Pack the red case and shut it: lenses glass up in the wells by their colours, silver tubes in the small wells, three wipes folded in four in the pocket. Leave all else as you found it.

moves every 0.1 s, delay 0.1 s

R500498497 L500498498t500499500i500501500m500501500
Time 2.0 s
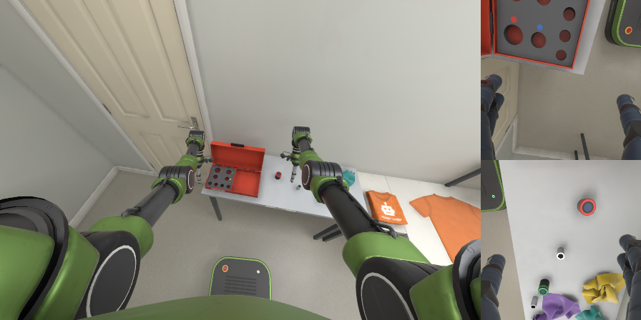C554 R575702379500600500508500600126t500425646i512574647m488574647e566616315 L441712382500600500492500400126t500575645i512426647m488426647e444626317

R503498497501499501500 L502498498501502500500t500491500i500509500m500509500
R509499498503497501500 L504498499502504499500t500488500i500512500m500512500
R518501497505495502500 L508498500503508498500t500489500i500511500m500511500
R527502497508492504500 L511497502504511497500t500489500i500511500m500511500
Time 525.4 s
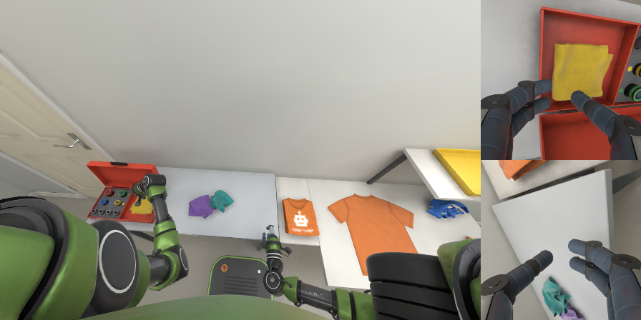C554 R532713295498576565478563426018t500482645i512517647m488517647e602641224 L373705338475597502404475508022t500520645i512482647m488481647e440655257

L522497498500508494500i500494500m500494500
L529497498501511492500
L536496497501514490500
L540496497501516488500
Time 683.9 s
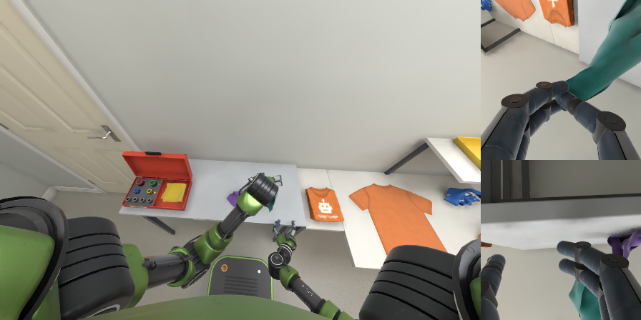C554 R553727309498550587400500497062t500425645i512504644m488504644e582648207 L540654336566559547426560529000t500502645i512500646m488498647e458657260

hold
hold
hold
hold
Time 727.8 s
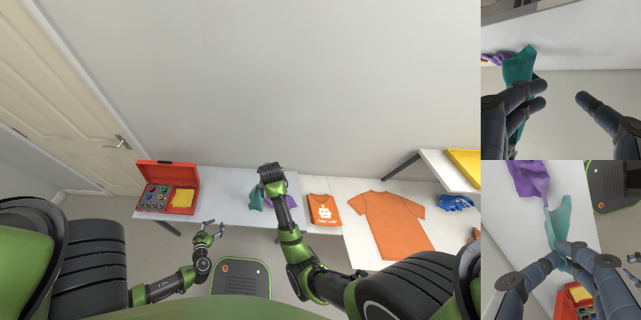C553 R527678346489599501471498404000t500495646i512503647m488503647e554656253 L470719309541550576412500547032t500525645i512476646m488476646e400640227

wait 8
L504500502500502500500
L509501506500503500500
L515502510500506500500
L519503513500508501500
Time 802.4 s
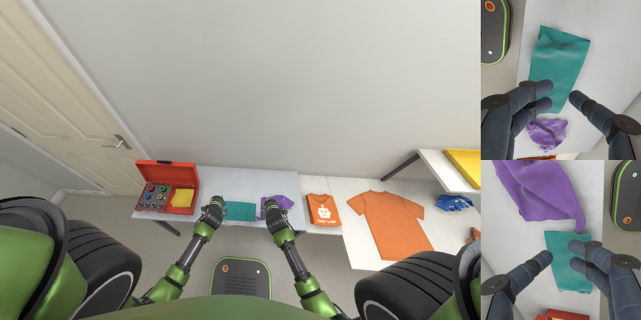C553 R537720329488596526487525404018t500482646i512516647m488517646e572653217 L479720332516595525485478596017t500518645i512483646m488483647e441652224

B500451500
B500445500
B500443500
B500445500
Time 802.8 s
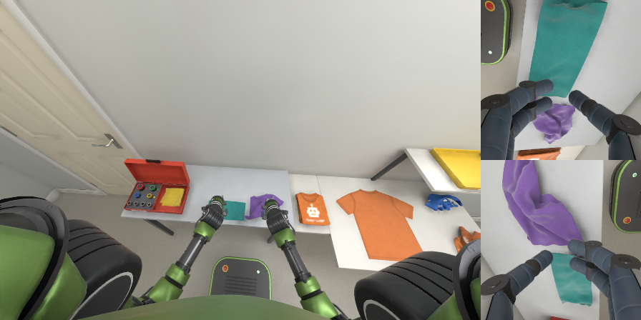C554 R542720327487596526487525404018t500482646i512516647m488517646e576653215 L484720330516596525485477596017t500518645i512483646m488483647e445653223

B500451500
B500460500
R496499500 B500472500
B500486500
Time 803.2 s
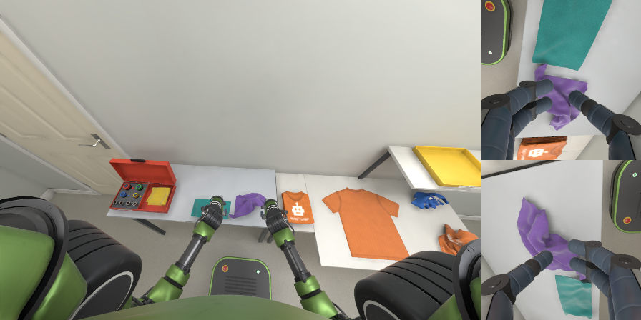C553 R535719329488596527485525404018t500482646i512516647m488517646e564652217 L478719333516596525487477596017t500518645i512483646m488483647e434651226

hold
hold
hold
hold
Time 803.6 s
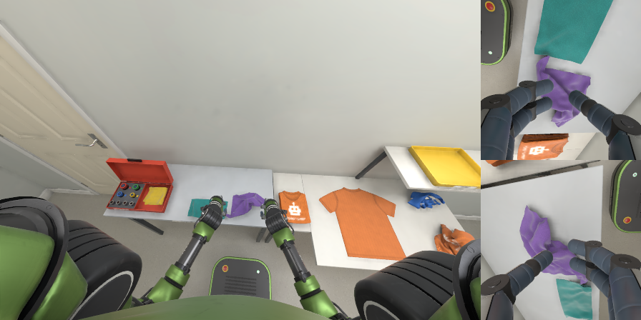C553 R528718326488596527485525404018t500482646i512516647m488517646e557651213 L471719330516596525487477597017t500518645i512483646m488483647e427651223

hold
Rt500499500i500501500m500501500 Lt500501500i500499500m500499500
R503500499501502501500t500493500i500507500m500507500 L505500500t500507500i500494500m500494500
R502500498503504501500 L507501501499501501500
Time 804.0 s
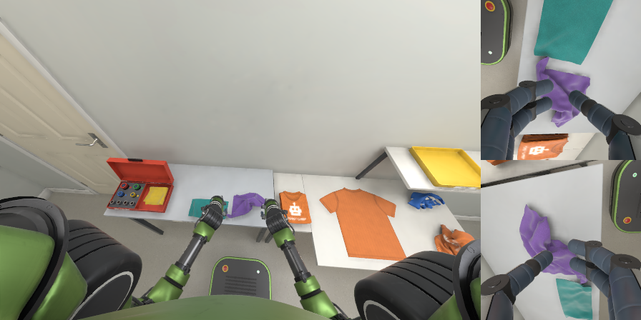C553 R535718330488596527485525404019t500481646i512517647m488517646e564651217 L477718334516596525487477596018t500518645i512483646m488483647e434651228

R503500497505506502500 L510503503498502501500t500505500m500495500
R505501496507508503500 L514503504498502502500
R507501495508511503500 L519504505498503502500
R509502494508512504500 L522505505497503503500
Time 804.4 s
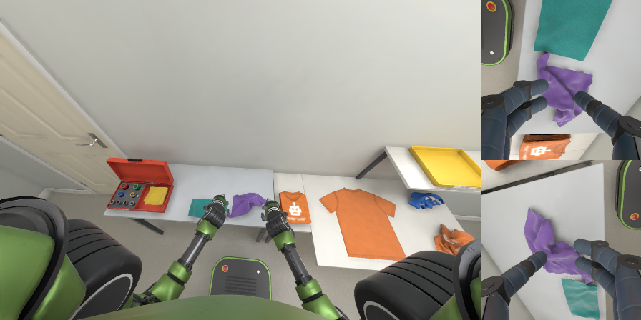C553 R536719329488593534477530408031t500475646i512523647m488524646e565650214 L481720336515596522489479597030t500524646i512477646m488477647e434652233

R510502495509513504500 L523505506497503502500
R510502495509513504500 L523505506497503502500
R508502495510513504500 L523505506497504502500
R507501495510512504500 L523505506497504503500
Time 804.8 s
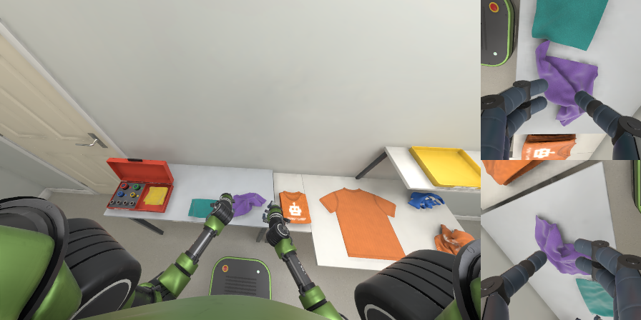C553 R539719328490589544463537415031t500475646i512523647m488524646e567649212 L488721337513597519493482598030t500525646i512477646m488477647e436653238

R507501495510512504500 L522505506497503503500
R508501495509513504500 L522505506497503503500
R507501495509512505500 L523506506496503502500
R507502495509511506500 L523507506496503502500
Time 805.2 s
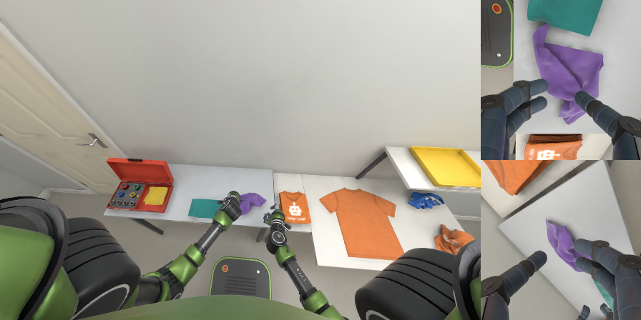C553 R542720326493582557447545428031t500475646i512523647m488524646e572648211 L497724340509599514498486599030t500525646i512477646m488477647e441655248

R506502495508509509500 L523508506497503502500
R507502495506508512500 L523509506497503502500
R507502494505507514500 L523510507498503502500
R506502494505506514500 L523511507498503502500
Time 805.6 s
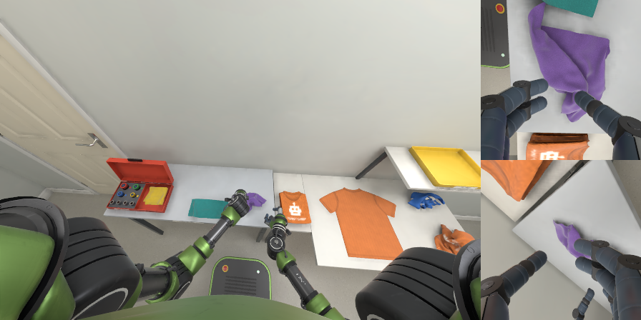C553 R544720325492576564436545438031t500475646i512523647m488524646e573647210 L504727342507599510502490599030t500525646i512477646m488477647e446655253

R505502494506505514500 L523511507498503502500
R505502495506505514500 L523512506497503502500
R506502494506505514500 L523512507497503502500
R505502494505506514500 L523512507497503502500
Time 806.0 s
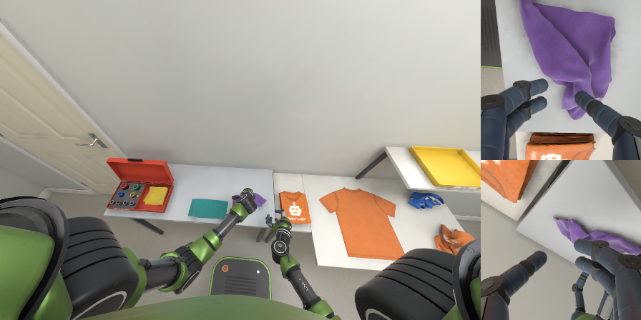C553 R546721323483568571423535447031t500475646i512523647m488524646e571646205 L514732345504600506506493600030t500525646i512477646m488477647e455654263

R505502494505506514500 L523511507497503502500
R504502495505506514500 L523511506497503502500
R505503494506505514500 L522511506497503502500
R504502494506505514500 L520512505498503502500
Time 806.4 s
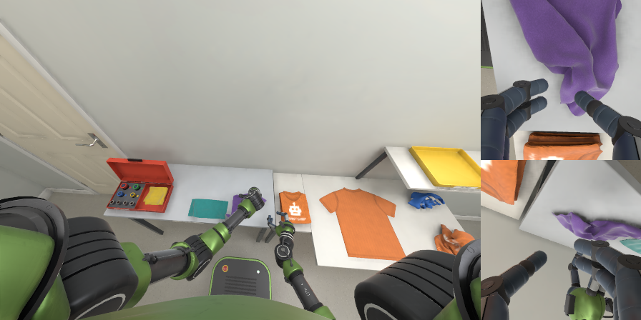C553 R548722322477560577414524455031t500475646i512523647m488524646e569645203 L522736347502600502510497599030t500525646i512477646m488477647e463652271

R504502494504504514500 L518515505498502501500
R503501496503503514500 L515518504499502501500
R502501497502502514500 L511520502
R500501499501501512500 L506520500
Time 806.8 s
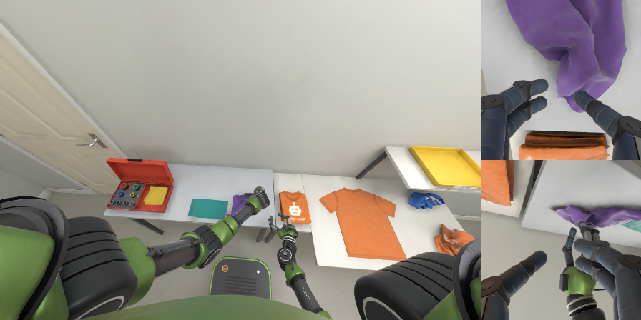C553 R549722320471552580409512460031t500475646i512523647m488524646e565645201 L528741349500600500513500599030t500525646i512477646m488477647e470649277

R499500499500500509500 L502517499500500500500
R499499499500499506500 L501512499
R499499499500499504500 L500507499
hold
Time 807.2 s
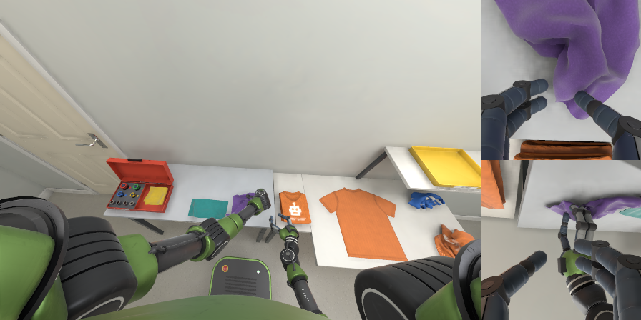C553 R549723320465547581408501460031t500475646i512523647m488524646e559644199 L530748349499600500513500599030t500525646i512477646m488477647e475645282

hold
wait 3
R499499499 L499499500
R498498499 L498499500
hold
